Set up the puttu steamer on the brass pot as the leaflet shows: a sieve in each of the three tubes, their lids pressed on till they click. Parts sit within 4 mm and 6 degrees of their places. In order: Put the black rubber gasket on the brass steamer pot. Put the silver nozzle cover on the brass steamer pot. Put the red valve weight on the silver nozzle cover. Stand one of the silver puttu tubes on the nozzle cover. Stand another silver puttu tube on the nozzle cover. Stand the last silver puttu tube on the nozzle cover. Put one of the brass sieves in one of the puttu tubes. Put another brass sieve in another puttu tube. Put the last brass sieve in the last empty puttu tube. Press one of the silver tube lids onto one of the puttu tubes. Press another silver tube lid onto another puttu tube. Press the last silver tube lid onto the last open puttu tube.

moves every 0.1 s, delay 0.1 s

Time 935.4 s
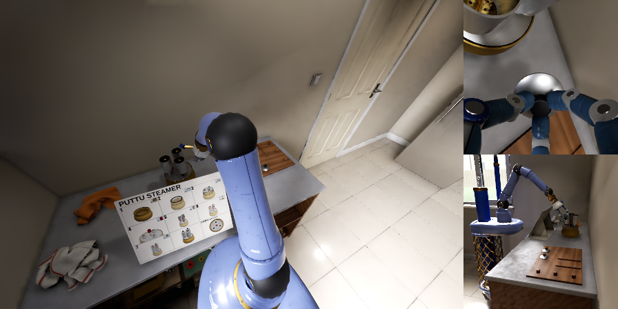C543 R461640405475582551549466580015t500485645i513508645m487507646e503544309

R481481496494497498500
R483483496492497496500t500515493i483489490m518489489
R480482495489497494500
R476482493485497493500
R474486492484497492500t500516491i482489488m518488488
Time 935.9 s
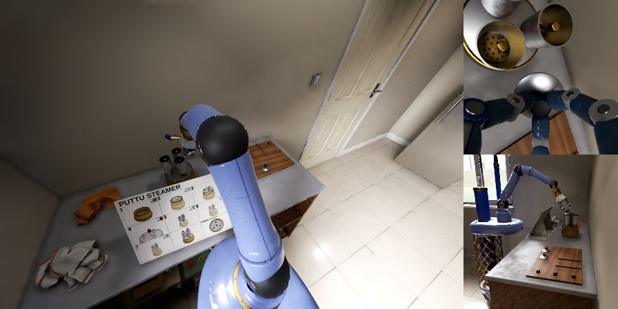C543 R450629402477589539542473587015t500484646i513508645m487507646e499546308

R474491491484497491500
R478499490487498492500
R483508491491499495500
R489515494494499497500
R494517497496499498500
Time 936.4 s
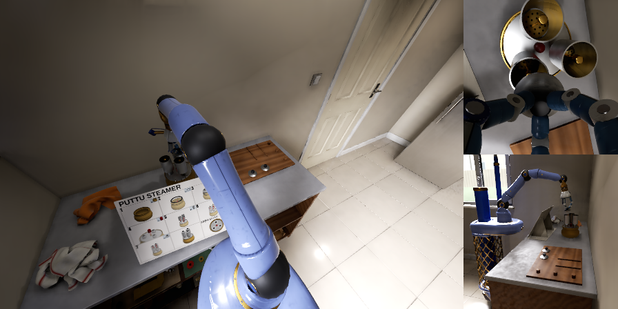C543 R438626396490598514536490593015t500485646i513508645m487507646e488556317

R497512499498499499500
hold
hold
hold
R500502500499500499500
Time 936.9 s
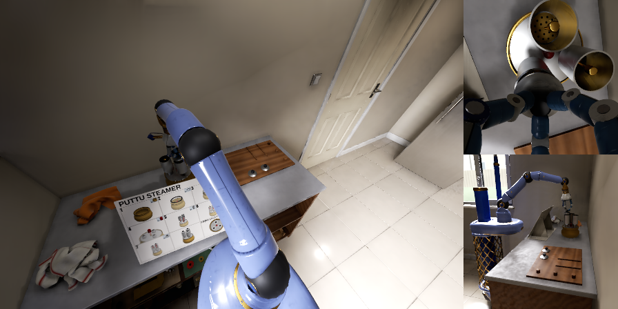C543 R437631395491599510534493594015t500485646i513508645m487507646e486559320

R500505500497500497500
R500508500497500497500
R500509501
R501510500499500499500
R501511500
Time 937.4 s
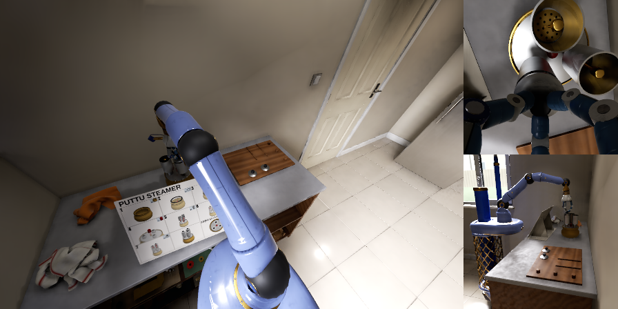C543 R437634395495600507534495594015t500485646i513508645m487507646e484562322

R500507500i483488489m519489488
hold
R500500500
R500497500
R500494500
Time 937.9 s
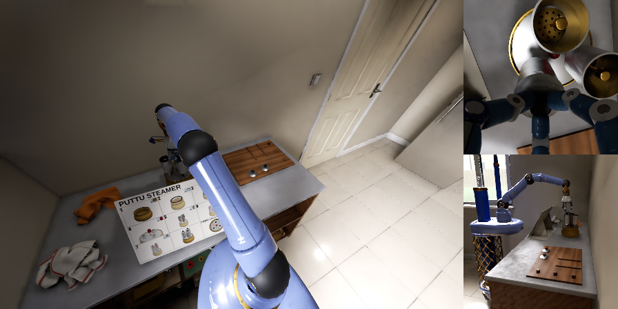C543 R437636395495600507534495594015t500485645i513508645m487507645e483563322

R501492500t500511495i489491493m512492493
R501494500t500512495i487491493m513491493
Rt500511495i488491493m512492493
Rt500512494
hold
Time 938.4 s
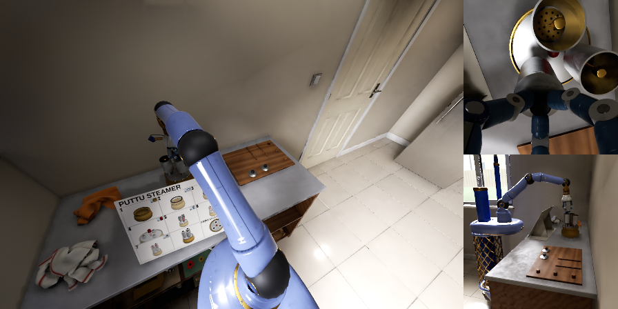C543 R437634395495600507534495594015t500484646i514507646m487507646e484563322

hold
R500503500
R500507500t500509496i491493495m510494495
R500505500t500503499i497498499m503498499
Rt500499500i501500500m499500500
Rt500499500i501501500m499501500
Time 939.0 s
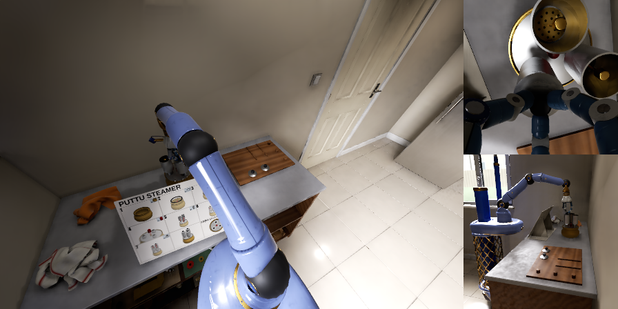C543 R437636395495600507534495594016t500484646i514508646m487507646e484563322

Rt500498500i501501500m498501500
Rt500498500i502501500m498501500
Rt500495500i504502500m495503500
Ri504503500
Ri503502500
hold
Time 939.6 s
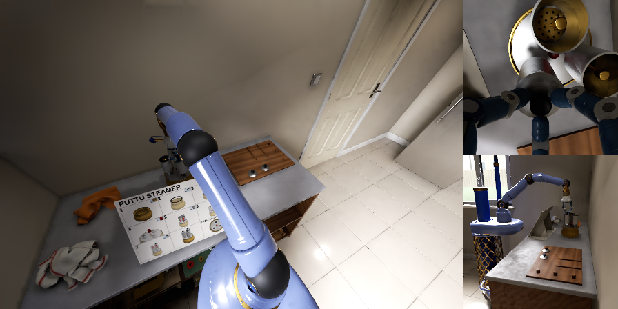C543 R437636395495600507534495594027t500478646i518510646m482510646e484563322

R500498500m499501500
R500490500
R501481500
R507481501503501502500
R514487502505502504500
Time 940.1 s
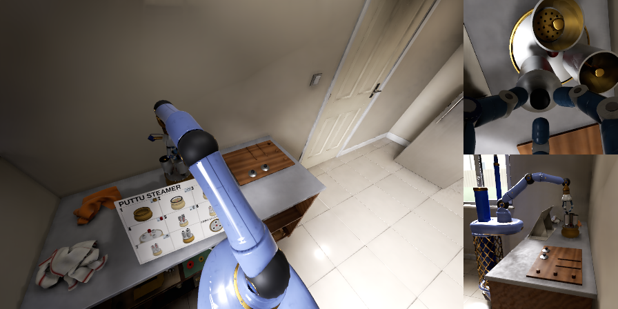C543 R437632395495600507534495594030t500477646i520511646m480512646e484562322

R520490502509503506500
R524493503513503507500
R526495503515503508500
R527496503515504509500
R528497503513505508500
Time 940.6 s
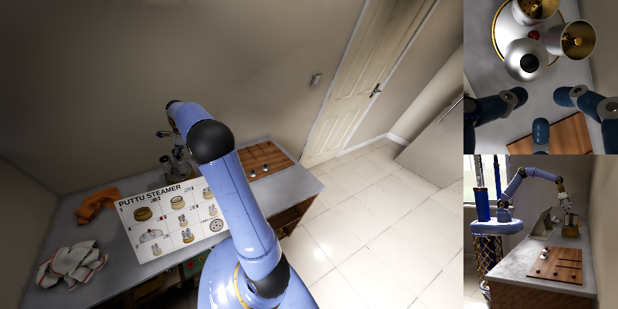C543 R447627397485595526540482590030t500477646i520511646m480512646e495549311

R528498503510505506500
R525498504506505503500
R523499504503505501500
R531500506503506501500
R541500508503509501500
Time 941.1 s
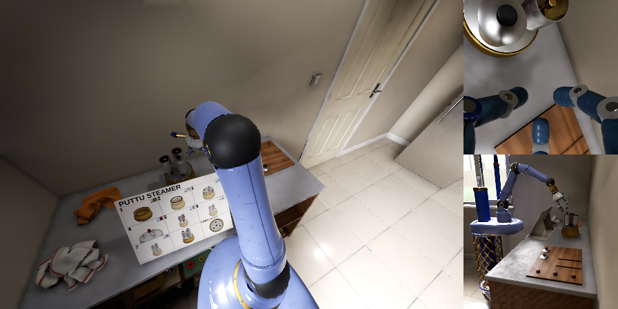C543 R461626400479588543550472582030t500477646i520511646m480512646e505541303

R548501509501510500500
R550503510499510499500
R548505510499510499500
R543508508499508499500
R531510506500505499500
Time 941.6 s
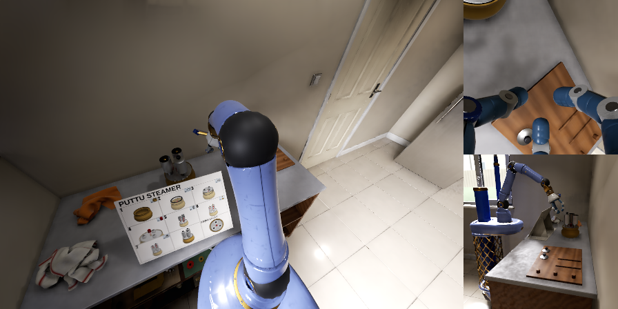C543 R486627404486587547563471572030t500477646i520511646m480512646e511540302

R518510504501503499500
R508506502501502500500
hold
hold
hold
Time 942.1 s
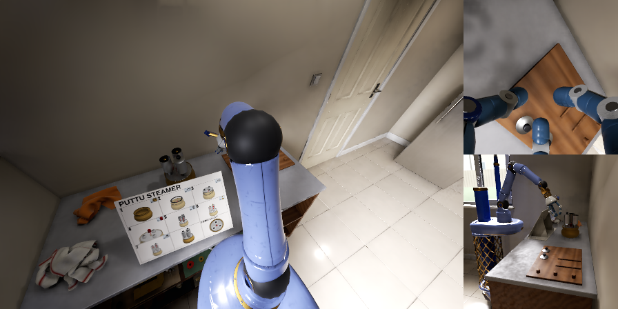C543 R496631406489587548567470568030t500477646i520511646m480512646e512540303

B500504500
B501513501
B502525501
B502533501
B502535502
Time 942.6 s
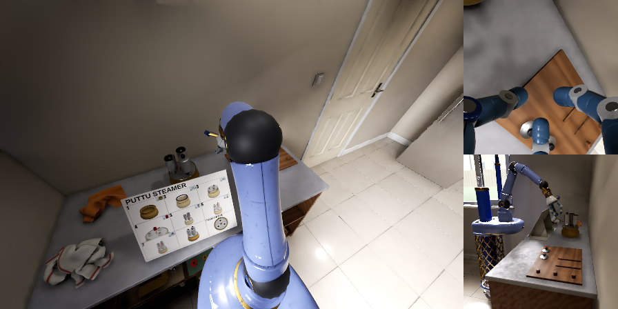C543 R496631406489587548567471568030t500477646i520511646m480512646e514540304

B502529502
B501519501
hold
hold
hold
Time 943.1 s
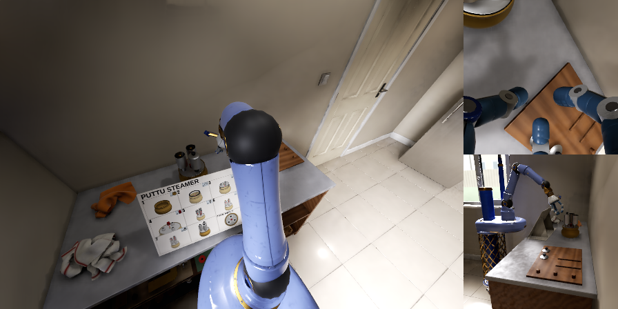C543 R496631406490587549567470568030t500477646i520511646m480512646e512540303

hold
hold
hold
R508497502500501500500
R516497503500502500500
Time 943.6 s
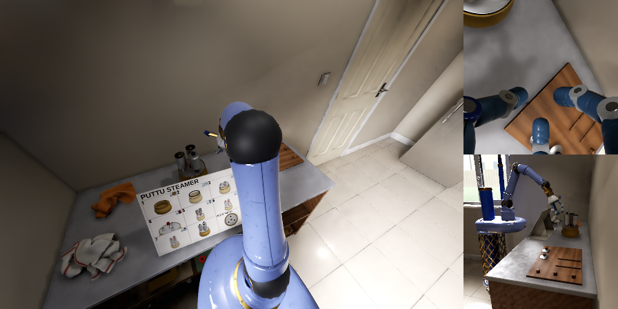C543 R496631406490587548567470568030t500477646i520511646m480512646e512540303

R529505505501504500500
R538516507503506500500
R542525508504508499500
R543530508505509499500
R543533508503509500500
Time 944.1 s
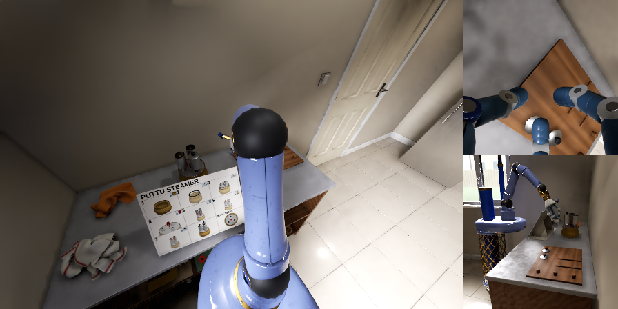C543 R514638410495585553574467559030t500477646i520511646m480512646e516541307

R542534507501509500500
R541534508501510500500
R540535508499510500500
R541535508494509501500
R540534509490508501500
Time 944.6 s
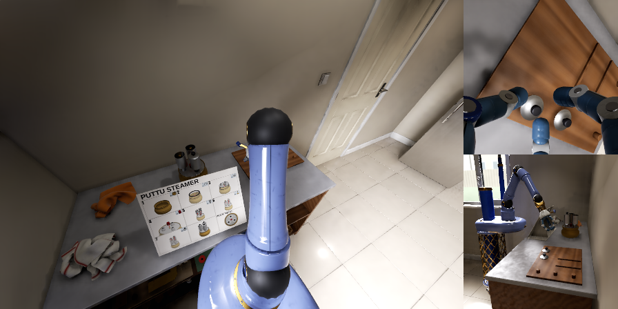C543 R537657414504585553583468545030t500477646i520511646m480512646e523547320

R538531509488507501500
R535528508488506501500
R527522506491504501500
R517515503496502501500
R507507501499501500500
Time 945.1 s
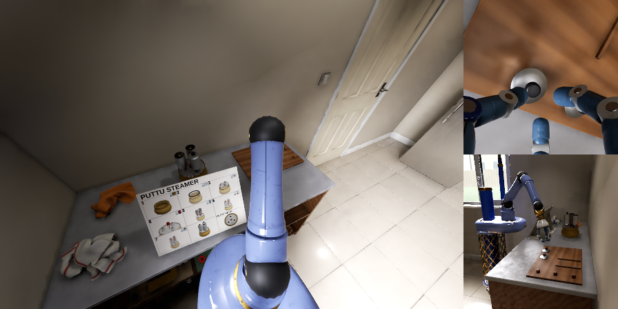C543 R555672418507594535588479541030t500477646i520511646m480512646e527561336

R501502500
hold
hold
hold
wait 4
R500505501496500501500
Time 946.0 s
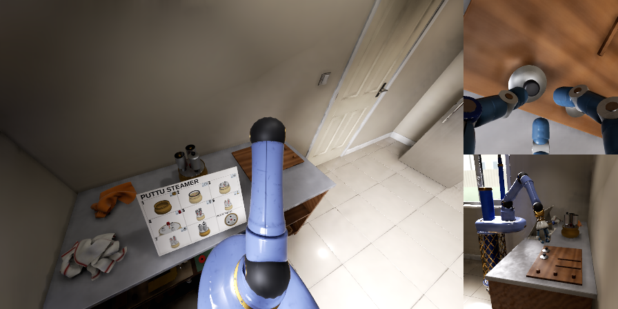C543 R556674418507594535589478541030t500477646i520511646m480512646e528562338

R501511503493500501500
R501515504492500501500
R501515503492501502500
R501514502494501502500
R501514502497500501500
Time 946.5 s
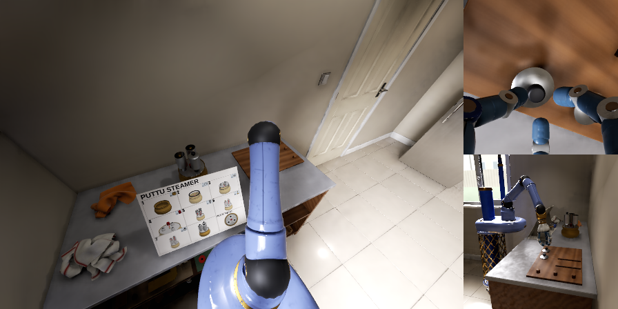C543 R556679419505597525589484543030t500477646i520511646m480512646e528570343

R500514501
R500512500t500503500i498499500m502499500
R500507500t500505500i497498500m504498500
R500502500500499500500i497498500
R500500500500498500500t500505500i496498500m504498500
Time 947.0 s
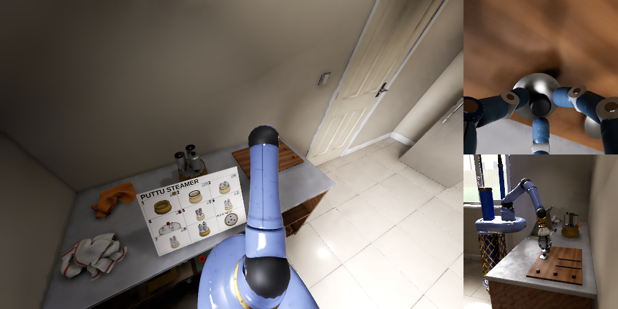C543 R556686419504598521589487543027t500480646i519511646m481511646e529574346

Rt500505500i496498500m504498500
R500500500500499500500t500505500m504498500
R500500500500498500500t500501500i499500500m500499500
Rt500506497i492495496m508495496
R500500500500499500500t500512493i484490490m516490490
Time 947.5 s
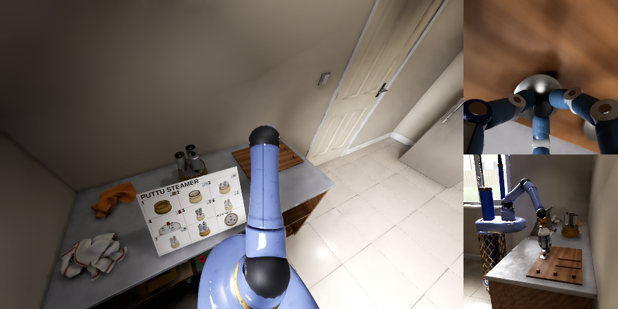C543 R556686419503598521588487546019t500484647i515509647m485509647e529574346

R500500500500499500500t500514492i482489489m518489489
R500498499500499500500
R500491500m518490489
R500483500t500514493
R500477500m519489489
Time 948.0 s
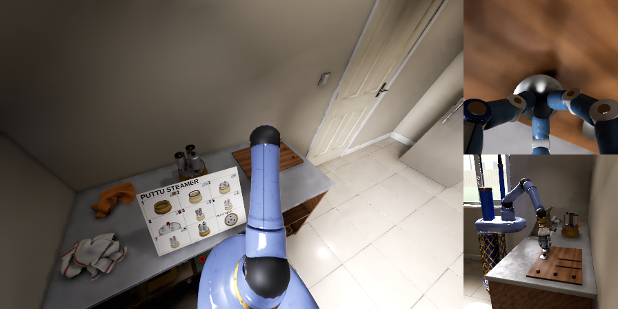C543 R556685419503598521587487547015t500486646i514508645m486508646e529573346

R500477499i482490489m519489488
R500485500t500515492
R500495500i481489489
Ri481489488m520488487
hold
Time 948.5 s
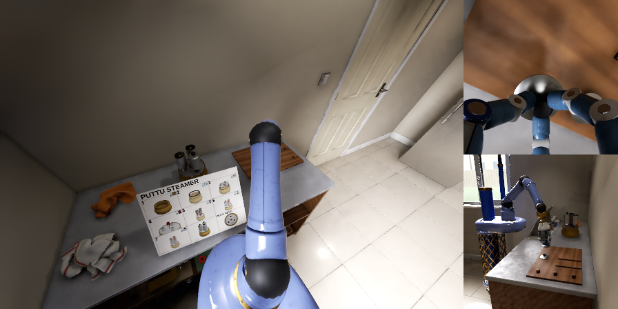C543 R556676419503598521587487547015t500486646i514508645m486508646e529569343

R499499500
R493495500501499500500
R484490500502498499500
R471484499505496499500
R461480498509495499500
R456477497514494498500
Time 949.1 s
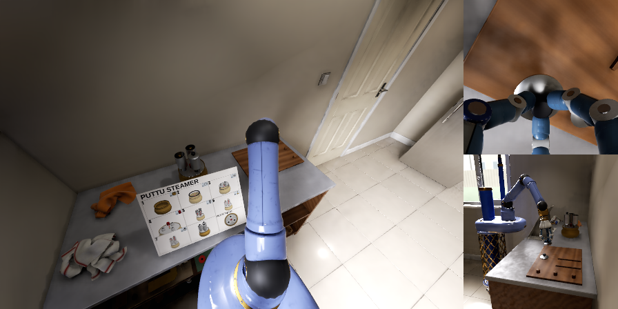C543 R549672419503597525586484549015t500486646i514508645m486508646e525565340

R456477498516493498500
R463481498514494499500
R471485499510495500500
R475486499508495500500
R475485499507494500500
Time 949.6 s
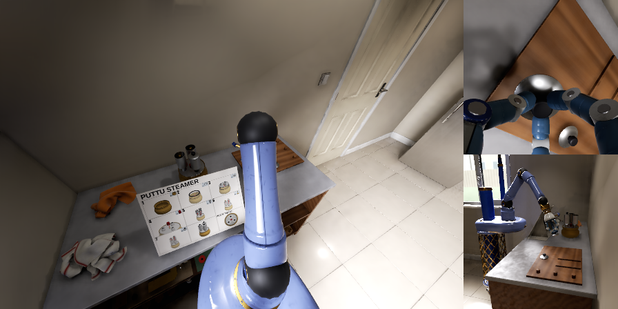C543 R528661419501588548579470553015t500486646i514508645m486508646e519553327

R466481500506492500500
R457477500505491500500
R452474499503490500500
R452473499501489500500
R452473500500489500500
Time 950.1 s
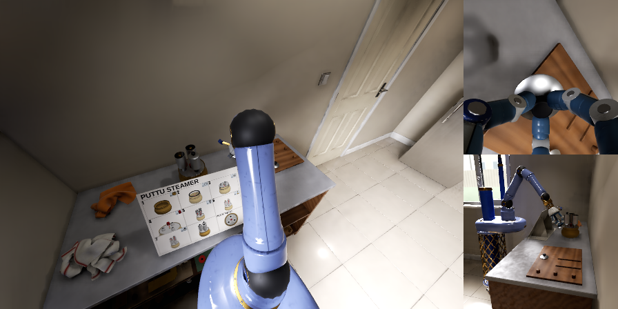C543 R508650419494582557571464561015t500486646i514508645m486508646e514548319

R452474501500490500500
R456477501498491499500
R462481501497492499500
R470486501496493499500
R476489500495495499500
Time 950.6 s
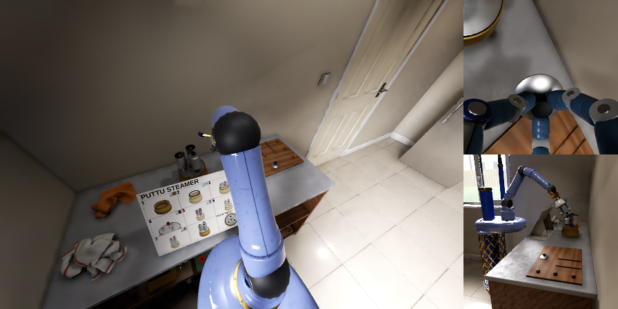C543 R484637419485584553558464573015t500486646i514508645m486508646e506547315

R471487501491494498500
R462485502487493496500
R456485503485493495500
R453487503485493494500i481491489
R454493502487493495500
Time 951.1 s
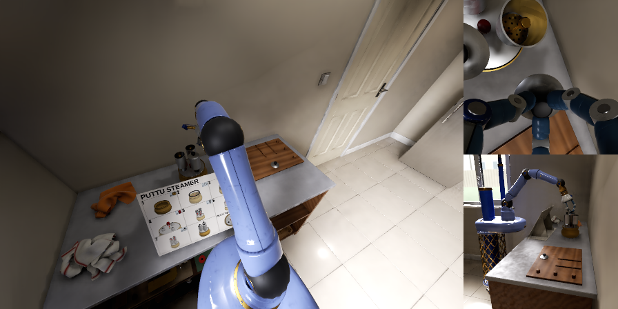C543 R465630419485593534547477585015t500486646i514507645m486508646e497554322

R457500502490494496500
R470507501494496498500
R484511500497498500500
R494506500
R498502500
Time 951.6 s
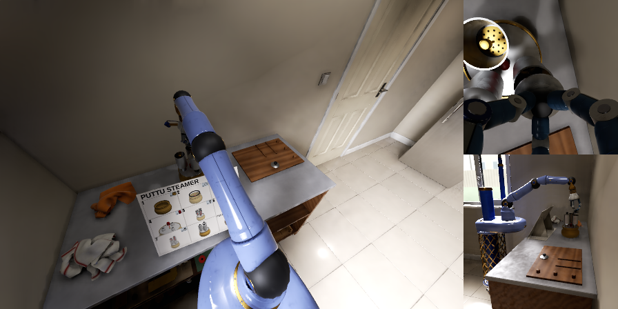C543 R447631419490598517538488592015t500486646i514508645m486508646e488573334

hold
hold
R500502500499500499500
R500506500497500497500
R500509500497500497500
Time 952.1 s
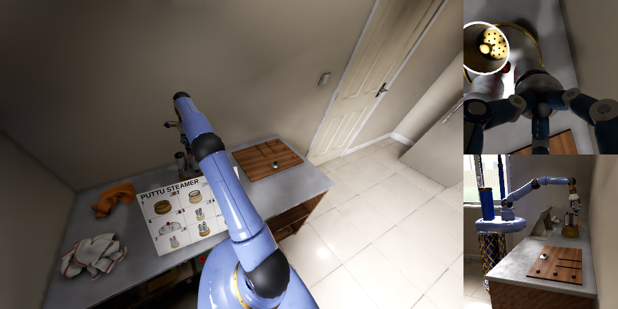C543 R446632419490598516538489592015t500486646i514508645m486508646e487574335

R500510500498500498500
R500510500
R500510500i481490489m521490487
R500507500
hold
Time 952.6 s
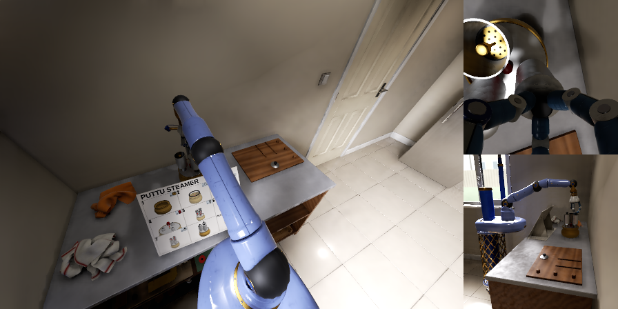C543 R446637419493599513538490592015t500486646i514508645m486508646e486579337

R500500500
R500497500
R500494501
R500492500
R500494500
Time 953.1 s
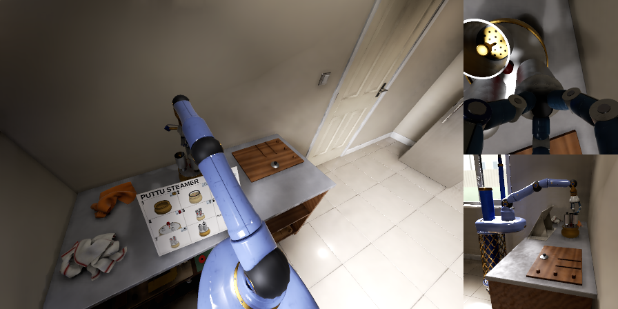C543 R446636419493599513538490592015t500486646i514508646m486508645e486579337

R500497500
hold
hold
R500503500
R500507500t500511495i485493492m516492491
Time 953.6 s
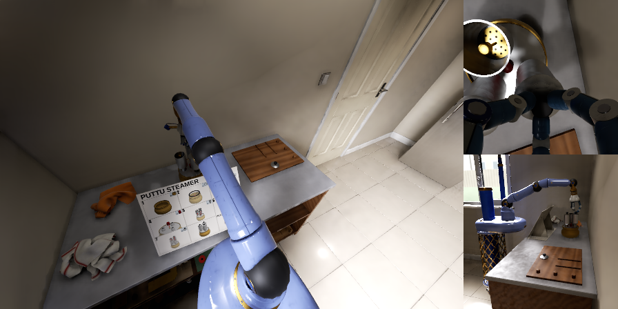C543 R446635419493599513538490592015t500486646i514508646m486508645e486579338

R500506499t500504498i495497497m506497497
Rt500499500i501500500m499500500
Rt500499500i501501500m499501500
Rt500498500i501501500m499501500
Rt500498500i501501500m498501500
Rt500494500i504502500m496502500
Rt500494500i504503500m495502500
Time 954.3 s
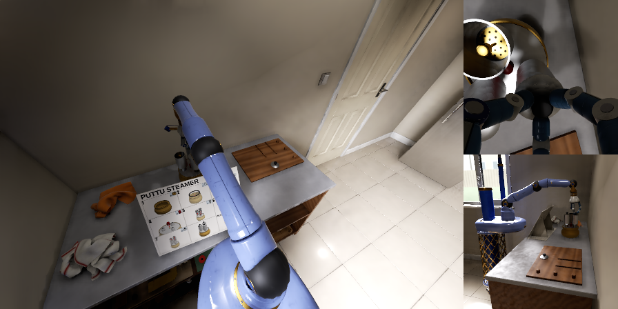C543 R446637419493599513538490592020t500483646i516509646m484510646e486579337

Ri503502500m497501500
hold
R500498500m500500501
R501489500
R503481501t500499501
